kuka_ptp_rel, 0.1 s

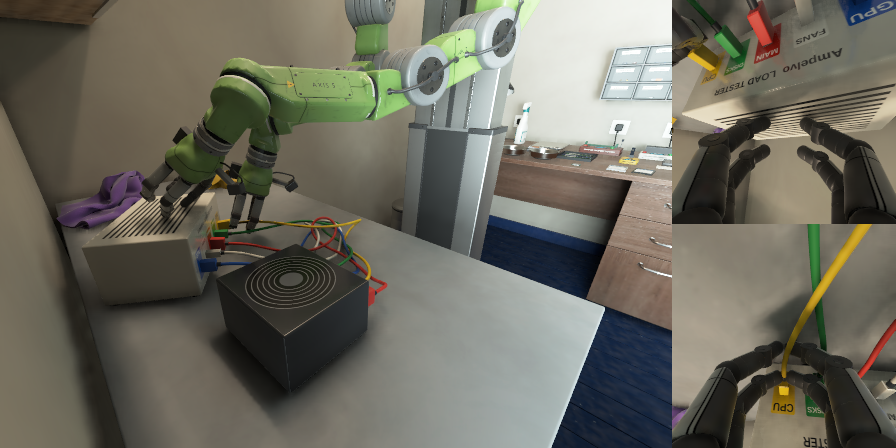R joints -16 -8 71 25 8 -91 -13, 579 -135 43, 28 -26 -92, 52 85 -8, 0, tips 18 -8 147, 18 8 147, -18 9 143, -18 -9 143. L joints -17 36 21 36 53 -70 -121, 712 -128 141, 37 -62 -69, 86 51 0, 32, tips 19 25 147, 18 -23 147, -18 -24 147, -18 24 146. Torso joints 748. Base. Camera 858 468 325, -63 -66 -41, -72 69 -2

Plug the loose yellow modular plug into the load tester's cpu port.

R: GRIP(0.2)
L: GRIP(32.9)
L: SET_index({index_x 0.0, index_y -1.1, index_z -0.1})
